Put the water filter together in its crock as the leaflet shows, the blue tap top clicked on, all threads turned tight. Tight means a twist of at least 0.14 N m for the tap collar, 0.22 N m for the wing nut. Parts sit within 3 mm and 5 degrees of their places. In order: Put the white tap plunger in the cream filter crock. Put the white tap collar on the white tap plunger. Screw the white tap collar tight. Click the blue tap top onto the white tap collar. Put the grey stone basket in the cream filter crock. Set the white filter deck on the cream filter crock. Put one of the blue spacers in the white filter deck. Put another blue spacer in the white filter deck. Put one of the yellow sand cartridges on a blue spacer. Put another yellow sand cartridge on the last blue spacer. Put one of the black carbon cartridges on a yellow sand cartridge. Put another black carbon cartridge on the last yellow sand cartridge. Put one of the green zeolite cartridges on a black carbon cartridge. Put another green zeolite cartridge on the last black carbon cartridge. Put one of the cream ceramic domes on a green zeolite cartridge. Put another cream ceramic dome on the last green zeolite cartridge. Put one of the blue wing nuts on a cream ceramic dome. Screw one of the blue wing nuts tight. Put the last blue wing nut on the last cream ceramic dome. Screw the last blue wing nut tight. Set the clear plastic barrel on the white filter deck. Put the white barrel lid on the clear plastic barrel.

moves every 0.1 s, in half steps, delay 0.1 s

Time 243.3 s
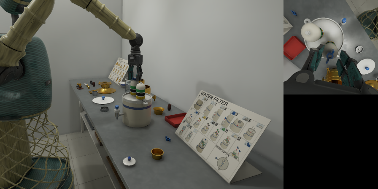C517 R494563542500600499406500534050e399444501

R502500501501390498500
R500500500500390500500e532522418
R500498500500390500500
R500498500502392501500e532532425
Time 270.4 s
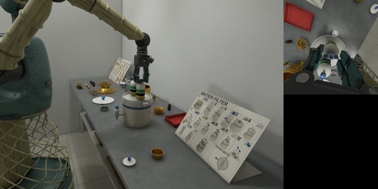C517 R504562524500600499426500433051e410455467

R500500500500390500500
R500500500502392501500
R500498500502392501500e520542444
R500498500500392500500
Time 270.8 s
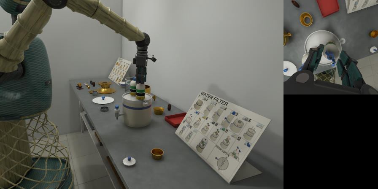C517 R504562524500600500499500400051e415464454

R500500500500390500500e518542453
R499500502500390500500
R500500500500390500500e518544460
R500500500500390500500
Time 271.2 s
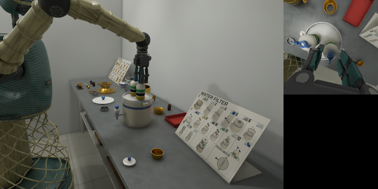C517 R504562524500600500573500432051e419472445

R500502500500390500500e517542467
R499500502500390500500
R500500500500390500500e513542472
R500500500500390500500
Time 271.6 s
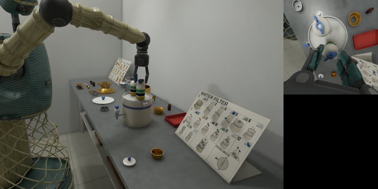C517 R504562524500600499600500507051e422481439

R500500500500392500500e514540477
R499498502500394500500
R499500502500394500500e511534483
R500500500500396500500
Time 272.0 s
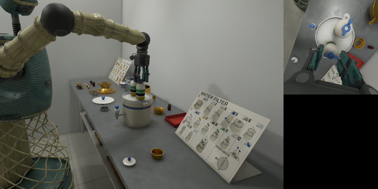C517 R504562523500600500564500577051e424489435

R500502500500400500500e512534486
R500500500500410500500
R500500500500430500500
R499498502500462500500
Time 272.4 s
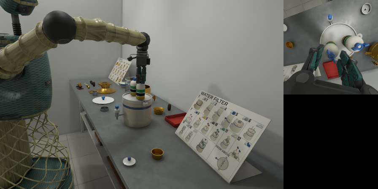C517 R504562523500600500498500600051e426494433

R499500502
hold
R500500500500502500460
R500500500500500500460
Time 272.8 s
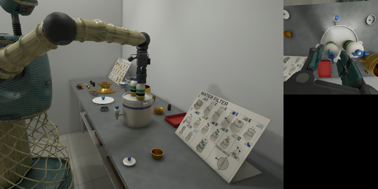C517 R504562524500600500488500599051e426494433

R500500500500500500460
R500500500500500500466
hold
hold
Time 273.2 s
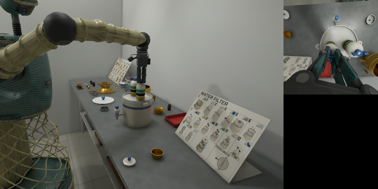C517 R504562524500600500488500599016e426494433

R500500500500506500500
R500502500500522500500e500502500
R500504500500544500500
R500504500500574500500
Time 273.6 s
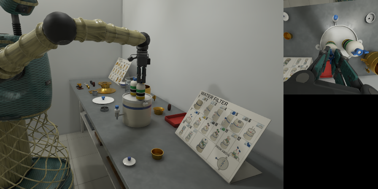C517 R504562524500600500499500600015e426494433

R500504500500596500500e494474510
R500504500500604500500
R500504500500606500500e490470515
R499504502500608500500
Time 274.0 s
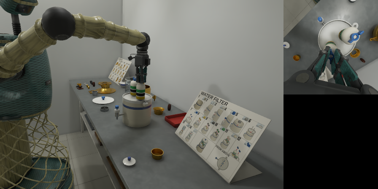C517 R504562523500600500564500577015e424487436

R499504502500608500500e490468518
R499504502500610500500
R499504502500610500500e488464524
R499504502500610500500
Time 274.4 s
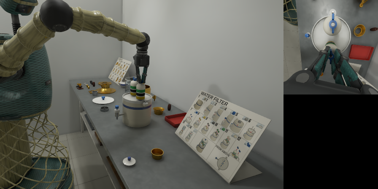C517 R504562523501600500600499506015e421479440

R499504502502610501500e487462528
R499504502500610500500
R500506503500610500500e486462535
R500506503500610500500
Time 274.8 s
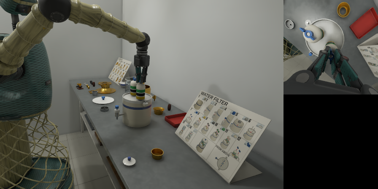C517 R504562523501600500572499430015e418471447

R500506503500608500500e484462541
R500506503500608500500
R500506503500610500500e483460548
R500506503500610500500
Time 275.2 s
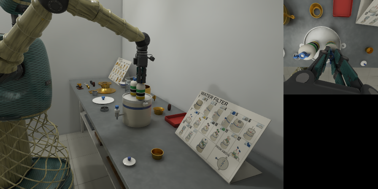C517 R504562523500600500498500400015e414462456

R500506503500612500500
R499506504500610500500e480466561
R499506504500610500500
R500508503502610501500e482470568
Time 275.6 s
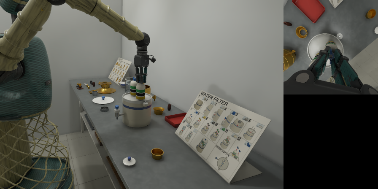C517 R504562523501600500425500434015e409454469

R499508504499610502500e482472571
R499508504499610502500e481476576
R497508503500610500500e480480580
R497508503499610502500e482484584
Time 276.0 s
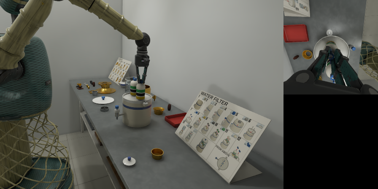C517 R504562523500600500401500510015e405448485

R497508503499606502500e485488584
R500508503500594500500e487492575
R500508503499578502500e489498564
R500508503499544502500
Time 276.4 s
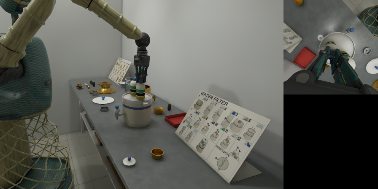C517 R504561523500600500434500575015e401446500

R500508503500514500500
hold
hold
R500508503500498500535
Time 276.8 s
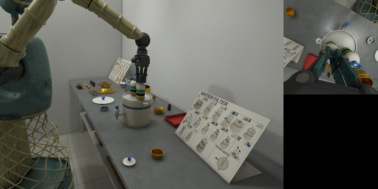C517 R504561523500600500444500583015e401446501

hold
hold
R499502502500500500500
hold
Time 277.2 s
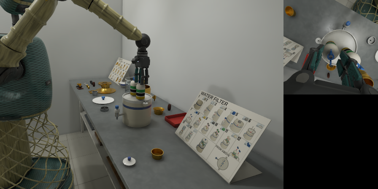C517 R504563524500600500444500583051e401446502

hold
R500500500500496500500
R500498500500482500500
R499496502500462500500
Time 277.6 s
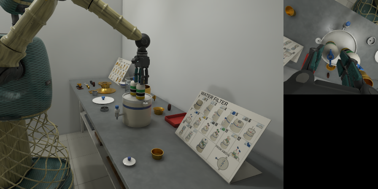C517 R504563523500600500439500580051e401446501

R499498502500430500500e511504446
R500500500500404500500
R501500498500394500500e521514419
R500498500500392500500
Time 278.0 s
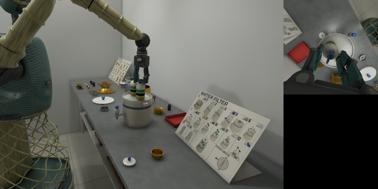C517 R504562523500600499404500527051e405448487

R500498500502392501500
R500500500502392501500e524528421
R501500498500392500500
R500500500500392500500e520534429
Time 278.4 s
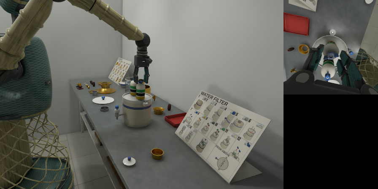C517 R504562523500600499414500449051e409453471

R499498502500392500500
R500500500500392500500
R500500500502392501500e522540440
R499500502502392501500
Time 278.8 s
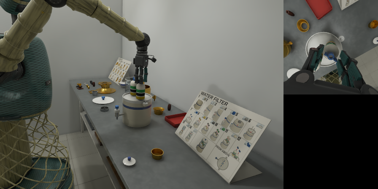C517 R504562524500600500488500401051e414461458

R501500498500392500500e519542449
R500500500500392500500
R499500502500392500500e519544456
R500498500500392500500
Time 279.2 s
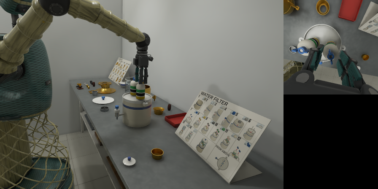C517 R504562524500600499556500417051e418470448

R500500500500392500500e517542464
R500500500500390500500
R500500500500390500500e514542470
R500500500500392500500
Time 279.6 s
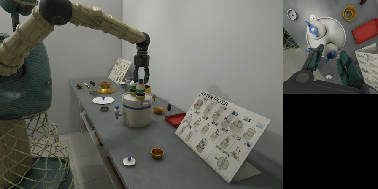C517 R504562523500600500599500485051e421479441

R499502502500392500500e515540476
R499500502500392500500
R500500500500392500500e514538480
R500500500500392500500
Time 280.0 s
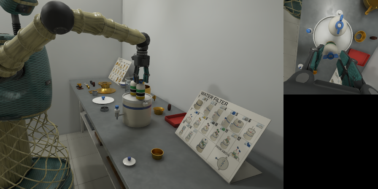C517 R504562524500600500579500561051e424487436

R500500500500390500500e511536483
R500500500500394500500
R500500500500406500500e509528489
R500500500500424500500
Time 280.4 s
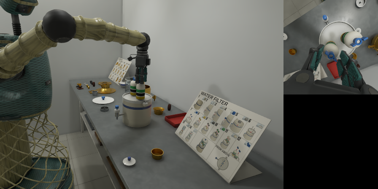C517 R504562523500600500513500599051e426493433

R499500502500458500500
hold
R499500502500498500500
R500500500500500500460
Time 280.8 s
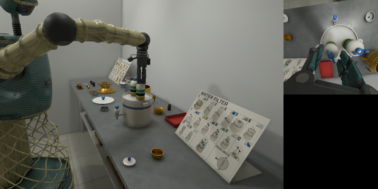C517 R504562524500600500494500600051e426495432

R500500500500500500460
R500500500500500500460
R498500499500500500490
R498500499500504500492
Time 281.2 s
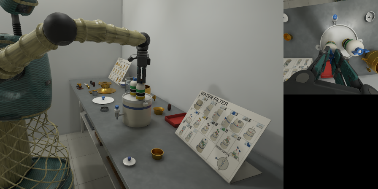C517 R504562524500600500494500600016e426495432

R500502500500518500492
R500504500499538502492e499496504
R500504500499568502500
R499504502500592500500e492476509
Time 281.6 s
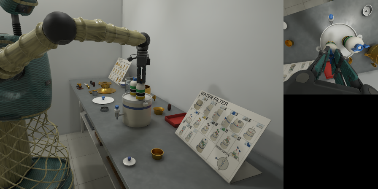C517 R504562524500600500523500597016e426493433

R499504502500604500500
R499504502500606500500e491470514
R499504502500608500500
R499504502500610500500e489466519
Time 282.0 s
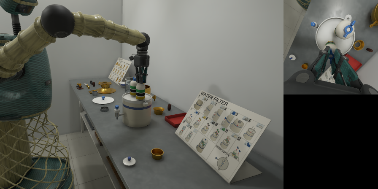C517 R504562523500600500585500553016e423486436

R499504502499610502500
R500504503499610502500e488466524
R500504503500610500500
R500504503500612500500e487462528
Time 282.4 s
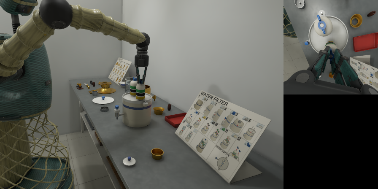C517 R504562523500600500596500473016e421478441

R500504503500610500500
R500504503500610500500e486460535
R500504503500610500500
R500506503500610500500e485460543
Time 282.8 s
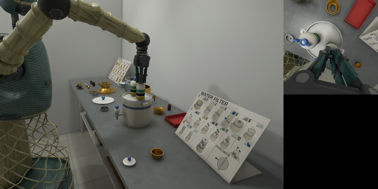C517 R504562523500600500545500411016e417469448

R502506504499610502500
R502506504499610502500e485462550
R500506503500610500500
R500506503500608500500
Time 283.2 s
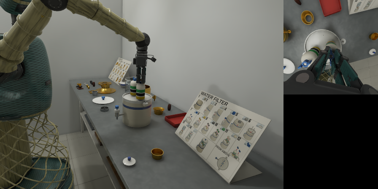C517 R504562523500600500465500406016e413460458

R500506503500610500500e483464561
R500506503499612502500
R500506503499608502500e482470568
R500508503499608502500
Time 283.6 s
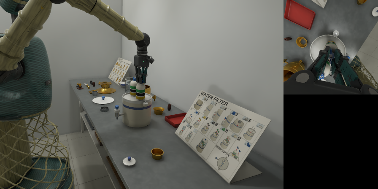C517 R504562523500600500408500461016e409453472

R500508503499610502500e480474577
R500508503499610502500e482478578
R499508502499610502500e482482581
R499508502499608502500e482488584
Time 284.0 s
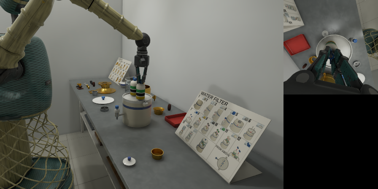C517 R504562523500600501409500542016e404447488

R497508503499598502500e483492580
R497508503499582502500e489498569
R497508503499550502500e494500545
R497508503499518502500e500502518
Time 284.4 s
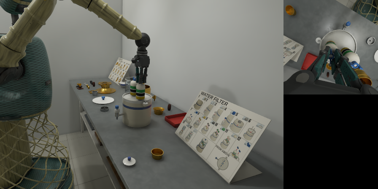C517 R504562523501600500449500586016e401446501

Re503504505
hold
R497508503499498502534
hold
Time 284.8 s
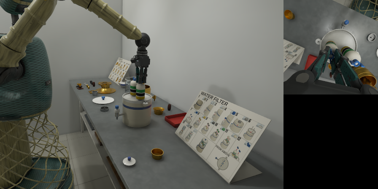C517 R504562523500600500450500586020e401446501

hold
hold
R500498500500498500500
R500498500500486500500
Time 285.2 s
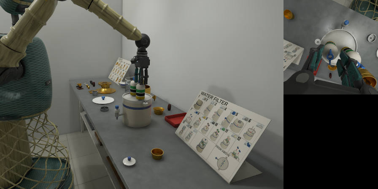C517 R504563523500600500448500585050e401446502

R500498500500468500500
R500498500500436500500e511502449
R500500500500406500500
R500500500500394500500e521514419
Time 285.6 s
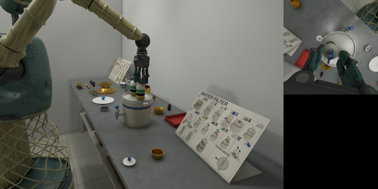C517 R504563523500600499411500546050e403447492

R500500500500390500500
R500498500502392501500
R499498502502390501500e521526421
R500500500501392498500
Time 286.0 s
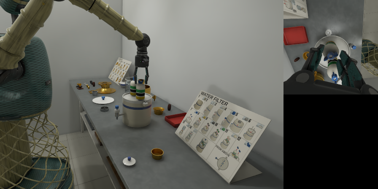C517 R504563524500600499403500476050e408451475

R501500498501392498500e522534427
R500498500500392500500
R500500500500390500500e524540437
R500500500500392500500
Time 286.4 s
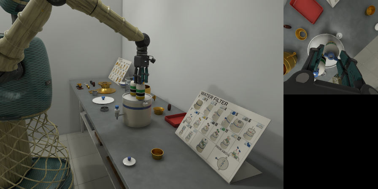C517 R504563524501600500452500412050e412459461

R500500500500392500500e522544445
R499498502500390500500
R500500500500390500500e520544454
R500500500500390500500
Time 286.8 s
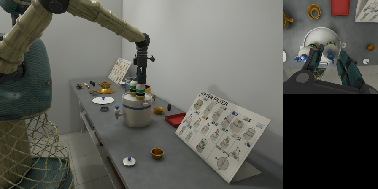C517 R504563524500600500532500405050e417468450

R500500500500390500500e519544461
R499500502500390500500
R500502500500392500500e518542469
R500500500500390500500
